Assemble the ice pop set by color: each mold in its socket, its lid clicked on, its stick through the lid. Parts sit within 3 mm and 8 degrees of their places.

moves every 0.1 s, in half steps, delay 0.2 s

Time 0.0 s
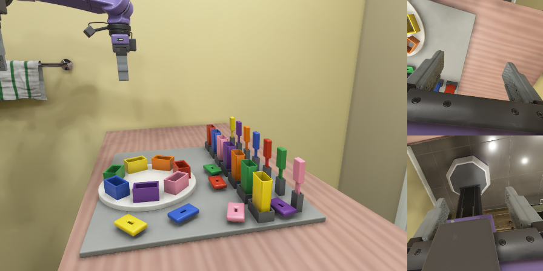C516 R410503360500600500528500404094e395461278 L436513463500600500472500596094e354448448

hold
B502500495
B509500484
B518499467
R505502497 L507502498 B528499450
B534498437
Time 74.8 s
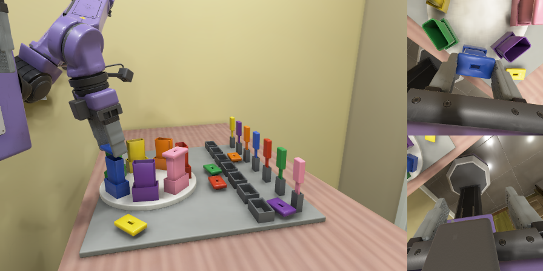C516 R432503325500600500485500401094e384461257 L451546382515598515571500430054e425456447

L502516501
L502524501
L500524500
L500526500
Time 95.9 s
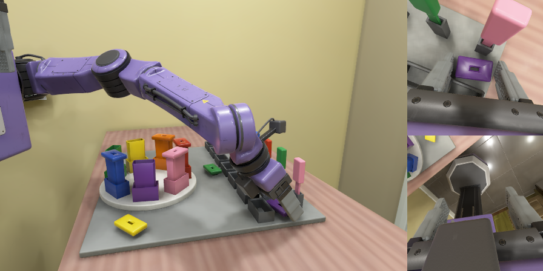C516 R432503325500600500485500401094e384461258 L540571367553581525543500410062e449506406

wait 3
L498480499
L496458501500494500500
L482426505500480500500
L464410509500464500500
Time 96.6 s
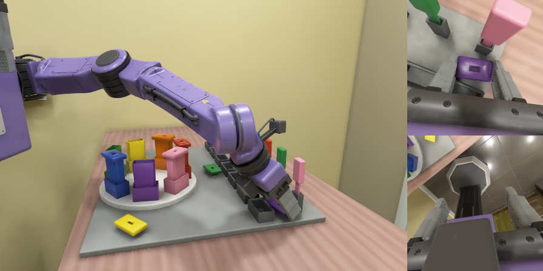C516 R432503325500600500485500401094e384461258 L540570366553581525543500410054e449504407

L436406514502450501500
L412414518502444501500
L393428521502440501500
L380440521500440500500e483426516
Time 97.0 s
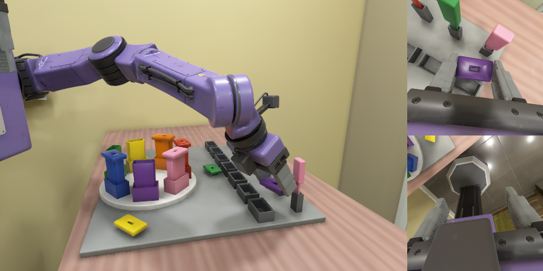C516 R432503325500600500485500401094e384461258 L533555368547581535561499421054e448494406

L374452522499440502500e479432515
L369460522499440502500e478434513
L368468522501438502500
L366472521501438502500
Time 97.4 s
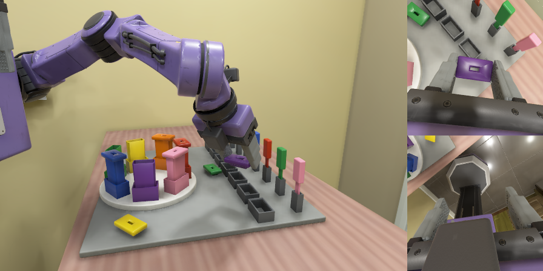C516 R432503325500600500485500401094e384461258 L513545371533581549584498446054e444481409

L364476519501438502500
L364480519501440502500e457436499
L367490518501440502500e458444501
L375502516501444502500
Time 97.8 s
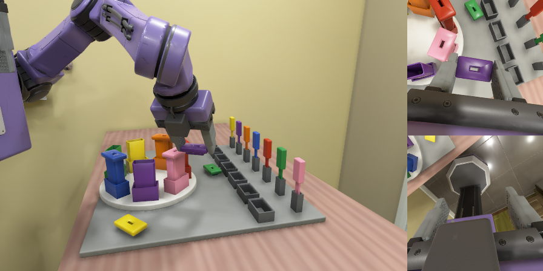C516 R432503325500600500485500401094e384461258 L491541375514581557598499478054e437469410

L404520511499456502500
L436532507499470502500
L468530504
hold
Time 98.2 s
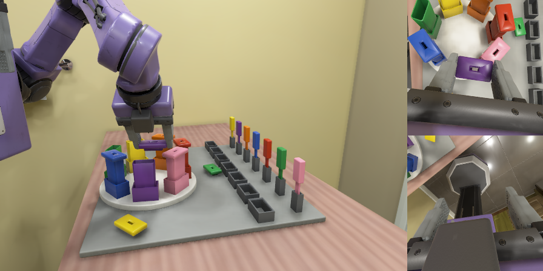C516 R432503325500600500485500401094e384461258 L471541377496581559600499508054e432463410

hold
hold
hold
L500508500
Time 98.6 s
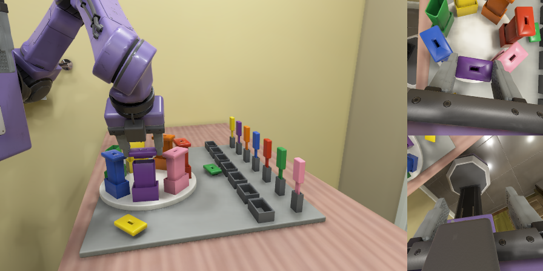C516 R432503325500600500485500401094e384461258 L469544377493581558599500512054e432463410

L500516500
L500524500
L499524502
L499524502
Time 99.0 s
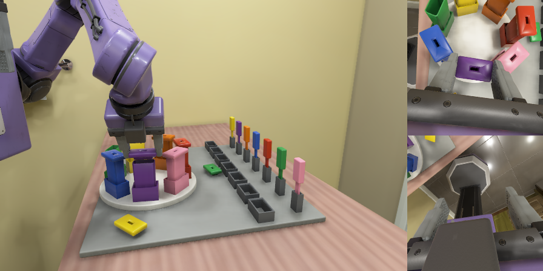C516 R432503325500600500485500401094e384461258 L468546377493581558599500512054e433464409

L498522501
L499526504
L498530506500500500500
L498532508
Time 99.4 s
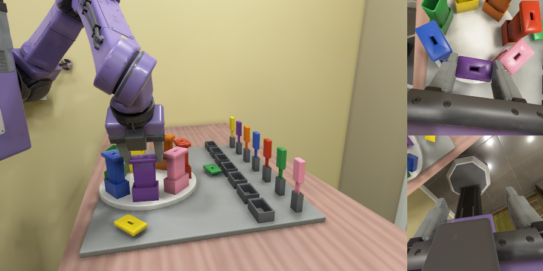C516 R432503325500600500485500401094e384461257 L468548377493581558599499512054e434465409

Le511512507
hold
hold
hold
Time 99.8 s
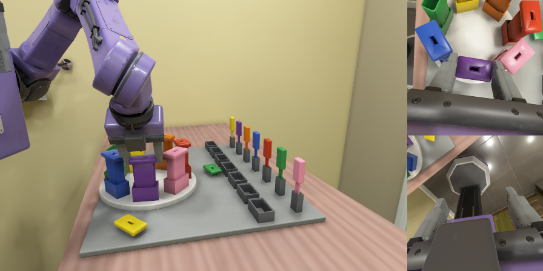C516 R431503325500600500485500401094e384461257 L468548377493581559599499512054e434466409

L499518504
L499506502
L499502502
L499502502500498500510
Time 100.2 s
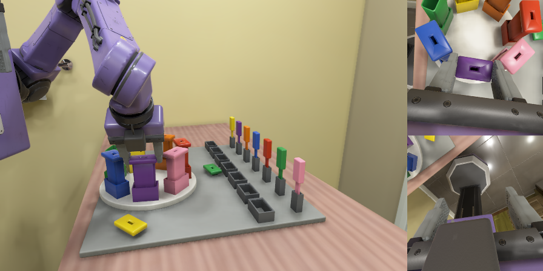C516 R431503325500600500485500401094e384461258 L468548377493581559599499512054e434466409

L499502502500500500506
L500500500
hold
hold
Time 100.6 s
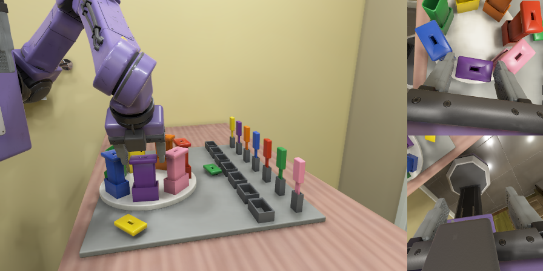C516 R432503325500600500485500401094e384461258 L468549377493581559599500512060e434465409

hold
hold
hold
hold
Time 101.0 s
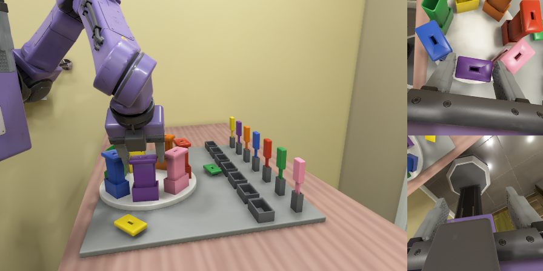C516 R432503325500600500485500401094e384461258 L468549377493581558599500512060e434465409

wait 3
L501480498500498500500
L498462491496492499500
L494460461488472497500
L489480427479448494500e496506476
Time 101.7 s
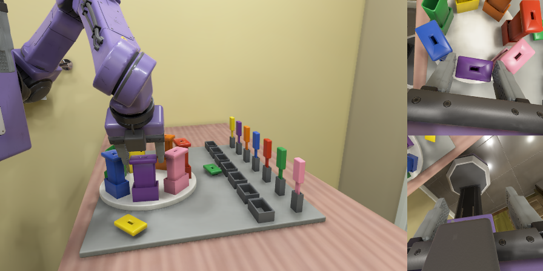C516 R432503325500600500485500401094e384461258 L468547377493581558599500513060e433464409

L488512401472430490500e507522467
L489540395468422487484
L492566409469420483500
L495582426470420479500
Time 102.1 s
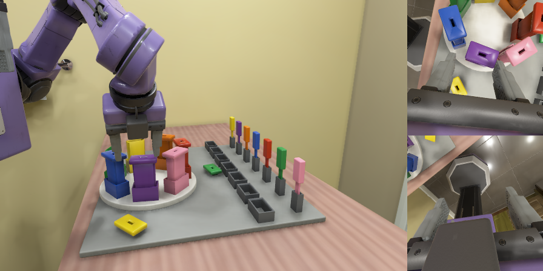C516 R432503325500600500485500401094e384461258 L467544365481588544591499541060e433466404

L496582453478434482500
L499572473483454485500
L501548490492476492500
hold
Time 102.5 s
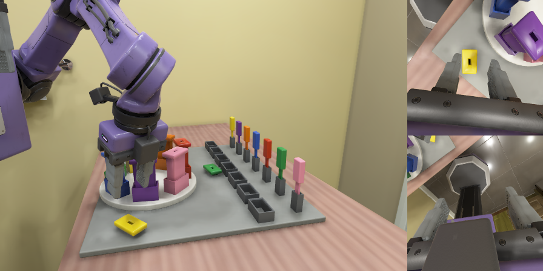C516 R432503325500600500485500401094e384461258 L466557353476595521565499576044e434469403

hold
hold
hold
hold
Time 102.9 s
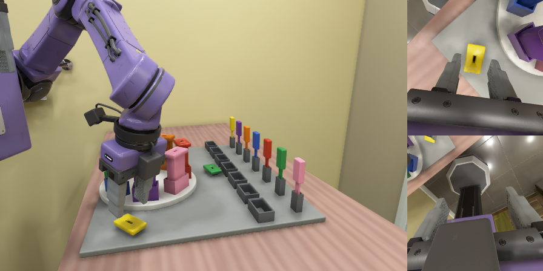C516 R432503325500600500485500401094e384461258 L466562352478596517559500580044e434469403

L490492514
L481488526498502499500
L474494534
L477506533
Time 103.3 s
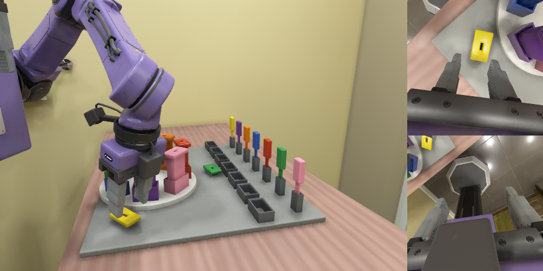C516 R432503325500600500485500401094e384461258 L465561353478596517560500580044e434467405

L485510523500502500500
hold
hold
hold
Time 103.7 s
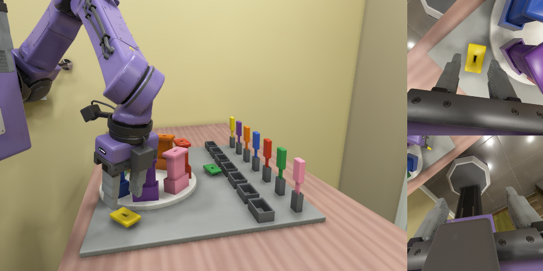C516 R432503326500600500485500401094e384461258 L462562358478596516561500580044e433464408

hold
L498522501
L498542501e516522494
L499558502
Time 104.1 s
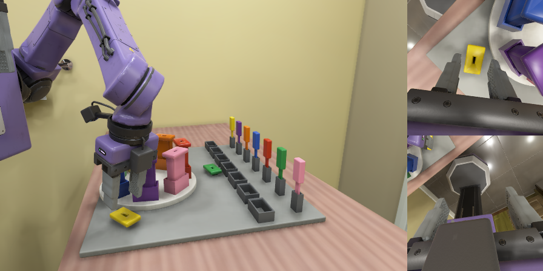C516 R432503325500600500485500401094e384461258 L462562359478596516561500579044e433464408

L500554500
L502538501
L498520499
L500508500
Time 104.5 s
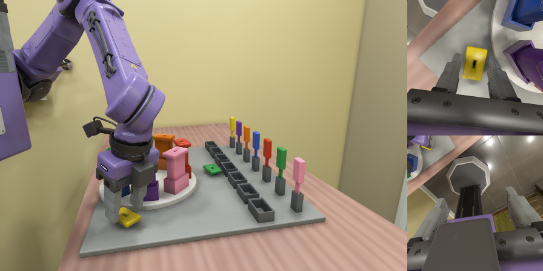C516 R432503325500600500485500401094e384461258 L462571359478596516561500580044e436469406

hold
hold
L500500500500500500477
hold
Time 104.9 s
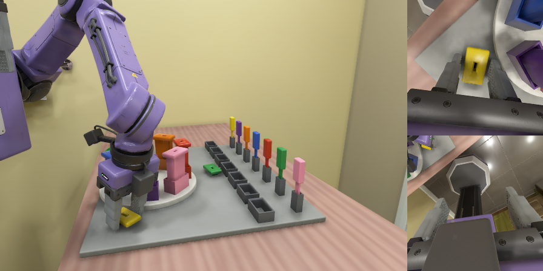C516 R432503325500600500485500401094e384461258 L462572359478596516561500579044e436470406

hold
hold
hold
hold
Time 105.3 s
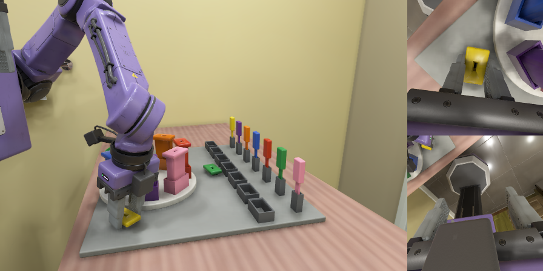C516 R432503325500600500485500401094e384461258 L462572359478596516561500579033e436469406

L500478500
L500452500
L500416500
L499394502
L498378506502498501500
L498378516502492501500e465452538
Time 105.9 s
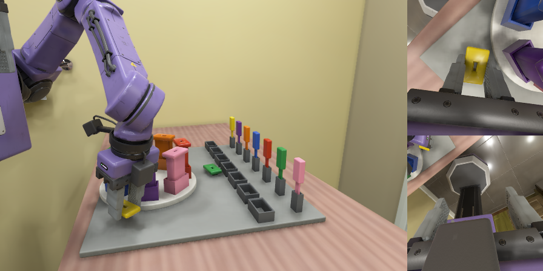C516 R432503325500600500485500401094e384461258 L462564359479596516561500579033e432464408

L492402545501470502500
L487436579499448502500
L485470608499430502500
L482488618500424500500
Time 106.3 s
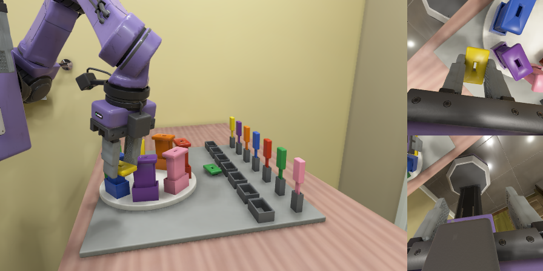C516 R432503325500600500485500401094e384461258 L461544363477596515553500585033e426455417

L482498619502422501500
L482500619502422501500
L484502620502422501500
L484502620500422500500
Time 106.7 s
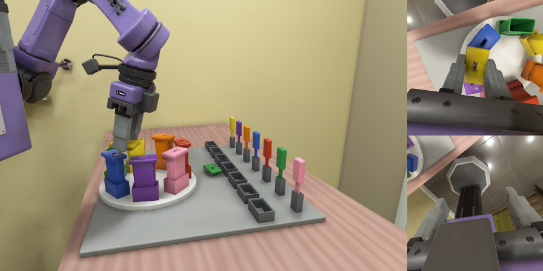C516 R432503326500600500485500401094e384461258 L458542382473596503512500599033e417448432

L484504618500424500500e439484572
L486508612500428500500
L489516592501442502500
L491524570502460501500
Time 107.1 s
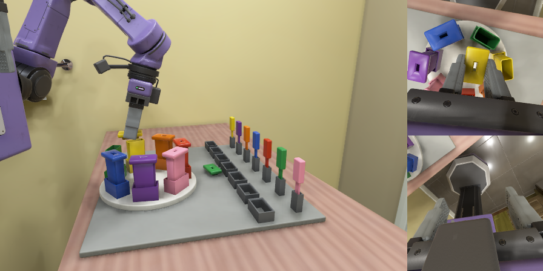C516 R432503325500600500485500401094e384461257 L455542402475596490467501594033e406445445

L495522540502478501500
hold
hold
hold
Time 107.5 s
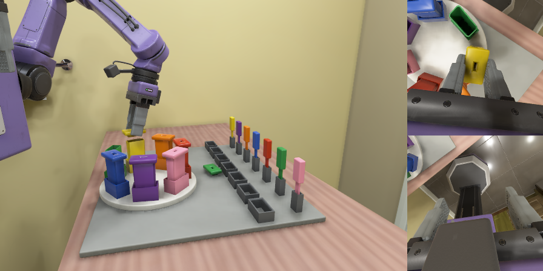C516 R432503325500600500485500401094e384461257 L454545414477596485446501584033e403445449

L500508500
L502516501500502500500
L502522501
L502524501
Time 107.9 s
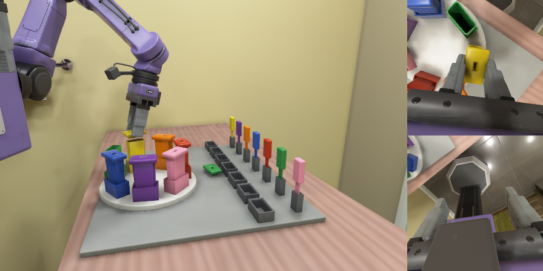C516 R432503325500600500485500401094e384461258 L454547414477596485445500584033e404445448

L500524500
L498526499
L498528499
L496534499
